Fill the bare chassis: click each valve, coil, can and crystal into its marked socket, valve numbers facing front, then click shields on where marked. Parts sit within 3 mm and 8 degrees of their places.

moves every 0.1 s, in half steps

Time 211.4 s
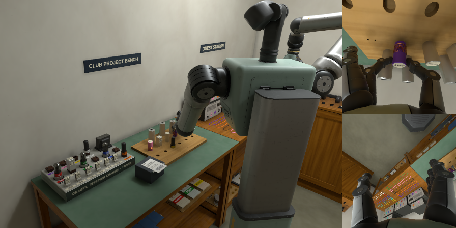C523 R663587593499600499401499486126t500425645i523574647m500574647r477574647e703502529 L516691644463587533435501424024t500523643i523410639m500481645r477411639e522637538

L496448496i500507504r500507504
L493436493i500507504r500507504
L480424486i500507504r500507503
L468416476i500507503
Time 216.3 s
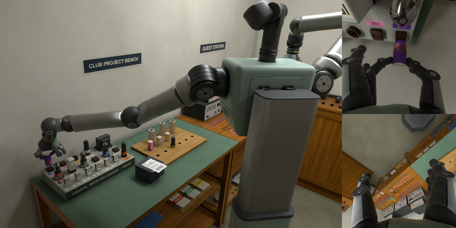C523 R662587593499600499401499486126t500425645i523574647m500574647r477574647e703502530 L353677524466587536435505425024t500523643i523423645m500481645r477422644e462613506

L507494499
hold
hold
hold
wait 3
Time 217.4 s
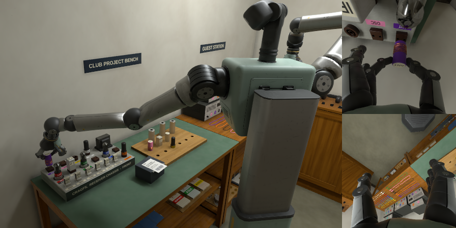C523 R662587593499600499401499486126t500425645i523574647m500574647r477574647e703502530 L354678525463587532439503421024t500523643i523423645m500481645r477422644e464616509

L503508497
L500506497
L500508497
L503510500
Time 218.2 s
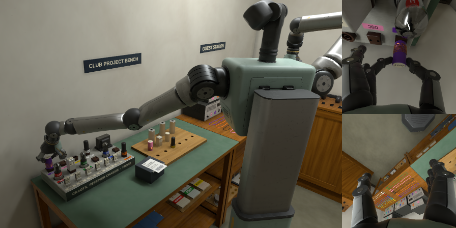C523 R662587593499600499401499486126t500425645i523574647m500574647r477574647e703502530 L354683525463587532439503421024t500523643i523423645m500481645r477422644e464615507

hold
L504512499
L504528499
L504536499
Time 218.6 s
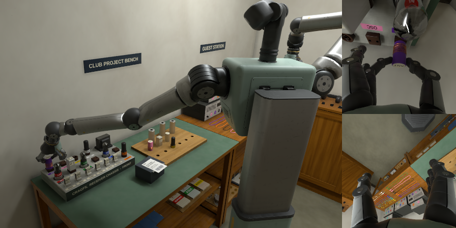C523 R663587593499600499401499486126t500425645i523574647m500574647r477574647e703502530 L353683525462587532439503421024t500522643i523423645m500480645r477422644e463615507

L504546501
hold
L503544503
hold
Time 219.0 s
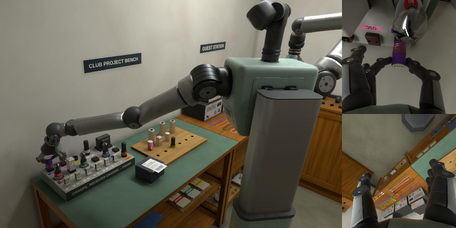C523 R664588593499600499401499486126t500425645i523574647m500574647r477574647e703502530 L353684525461586532439502421024t500521642i523423645m500480644r477422644e462613505

hold
L506526503
L506510503t500467483m500550467r500501501e508508517
L504500501t500472487m500545474e507506516
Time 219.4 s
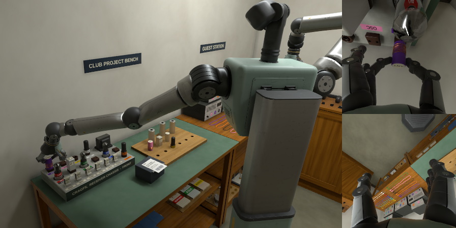C523 R663588593499600499401499486126t500425645i523574647m500574647r477574647e703502530 L353683525462587532439503421024t500521642i523423645m500480645r477422645e463614507

L504492501t500475489m500540478e506506511
L504492499t500477491m500537482
Lt500479492m500534484
Lt500480493m500531486
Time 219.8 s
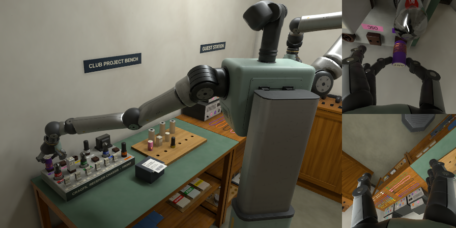C523 R662587593499600499401499485126t500425645i523574647m500574647r477574647e703502530 L354683525463587532439503421025t500523643i523423645m500480645r477423645e464615508

Lt500482494m500528488
Lt500486496m500521492
L501496499t500495499m500507498
Lt500500499m500501500
L501486499m500499500
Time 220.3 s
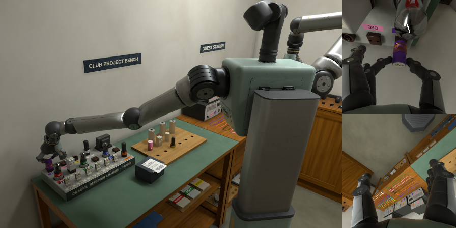C523 R662587593499600499401499486126t500425645i523574647m500574647r477574647e703502530 L354683525463587532439503421028t500525644i523423645m500479646r477423645e464615508

L504472501t500500499
L516460507t500501500
L531456517t500503500i500498499m500497500r500498499
L552464533t500504500i500492496m500494500r500492496
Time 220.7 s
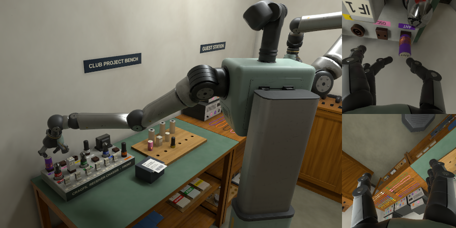C523 R662587593499600499401499486126t500425645i523574647m500574647r477574647e703502530 L358674528463587532439503421031t500526644i523422644m500477646r477422645e468619512

L572476547t500502501i500484491m500496501r500485492
L588486557499502499500t500504501m500495500r500484490
L592488561t500504501i500484490m500496500r500486490
L593492565500500497500i500489492r500488491
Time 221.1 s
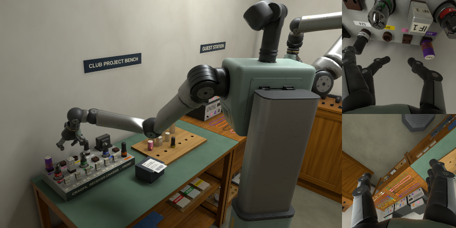C523 R662587593499600499401499486126t500425645i523574647m500574647r477574647e703502530 L376671540463588531439503421041t500530645i523403634m500472646r477405635e484631519

L593494563500500497500i500492494r500492494e569540513
L593496563497502497500i500497497r500495496e564536504
L595498564497502497500i500496496r500498498
L595500564497502497500
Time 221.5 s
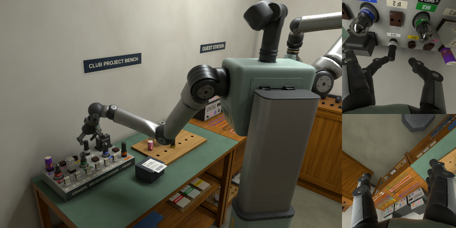C523 R662587593499600499401499486126t500425645i523574647m500574647r477574647e703502530 L397671555465589530439502421043t500531645i523401632m500470646r477398630e498640519

L593498563499502496500
L592498564499502496500
L592500564497502497500
L593500563497502497500
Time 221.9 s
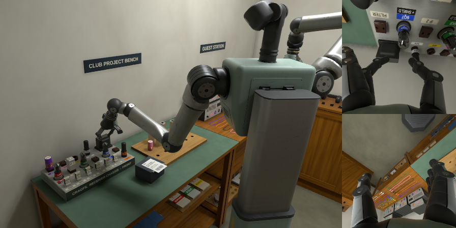C523 R662587593499600499401499486126t500425645i523574647m500574647r477574647e703502530 L417671569467590528438502422043t500531645i523401632m500470646r477398629e507645513

L593500563499502496500
L592500564497502494500
L590498563
L593498563499504496500
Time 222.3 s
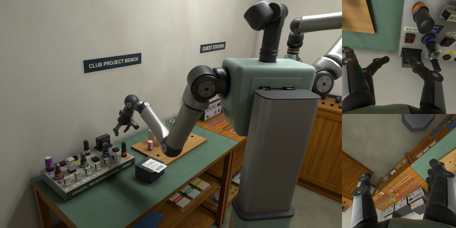C523 R662587593499600499401499486126t500425645i523574647m500574647r477574647e703502530 L437671583469591527437502422043t500531645i523401632m500470646r477398629e506647506

L593500563499504496500e476492501
L593500563496502496500e470486510
L590500563496502496500e476486518
L590498562e486486531
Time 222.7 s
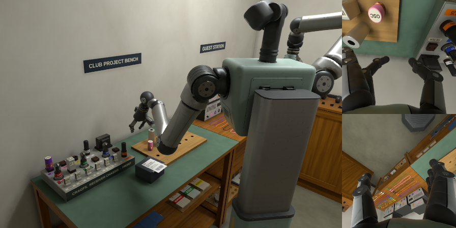C523 R662587593499600499401499486126t500425645i523574647m500574647r477574647e703502530 L457671597472593524436501423043t500531645i523401632m500470646r477398629e500645506

L593498563499502496500
L592502561
L592504561499502496500
L592508561
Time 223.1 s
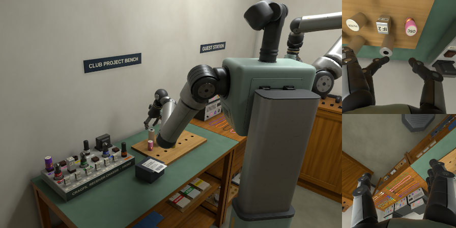C523 R662587593499600499401499486126t500425645i523574647m500574647r477574647e703502530 L477672611474594523436501424043t500531645i523401632m500470646r477398629e499642515

L590512563
L589520561499502499500
L587526560
L573536548
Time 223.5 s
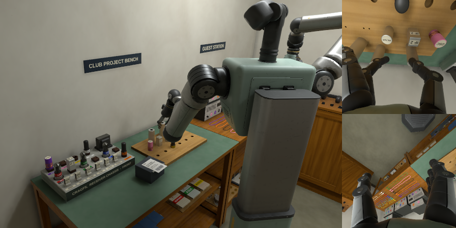C523 R662587593499600499401499486126t500425645i523574647m500574647r477574647e703502530 L496677625474594522435500424043t500531645i523401632m500470646r477398629e507640527

L556544537
L534544520501500499500
L517538509
L503528500
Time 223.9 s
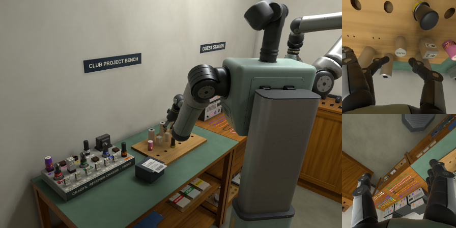C523 R663587593499600499401499486126t500425645i523574647m500574647r477574647e703502529 L503686629475594522435500424043t500531645i523401632m500470646r477398629e517640531

L500516497
L497506497
hold
hold
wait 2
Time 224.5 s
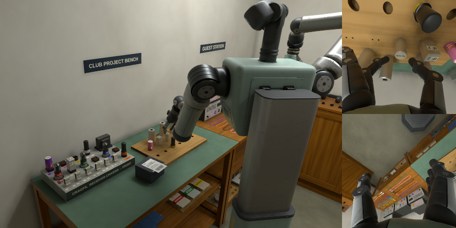C523 R663587593499600499401499486126t500425645i523574647m500574647r477574647e703502529 L503688629475594523435501424043t500531645i523401632m500470646r477398629e519641530

hold
L496500496
hold
hold
L499498499
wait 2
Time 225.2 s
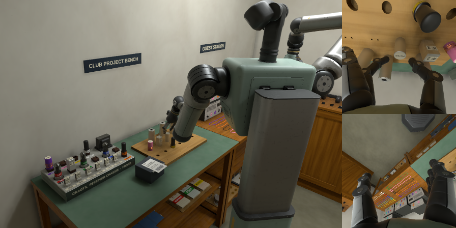C523 R663587593499600499401499486126t500425645i523574647m500574647r477574647e703502529 L503688629475594523435501424043t500531645i523401632m500470646r477398629e519641530

hold
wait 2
L497508497e514500506
L496518496t500499500i500497497m500501500
L497522497t500498500m500503500
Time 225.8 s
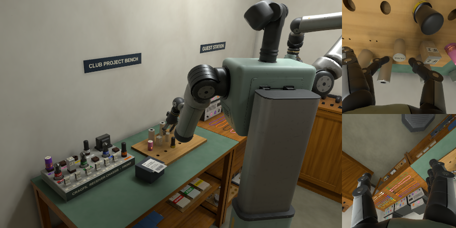C523 R663587593499600499401499486126t500425645i523574647m500574647r477574647e703502529 L502691629475594522435501424043t500531645i523401632m500471646r477398629e521641530

L499524499t500489498i500499499m500517496r500503503
L500520497t500498500i500496497m500502500r500499500
L499512496t500496500m500502501
Lt500495499m500506499r500500499
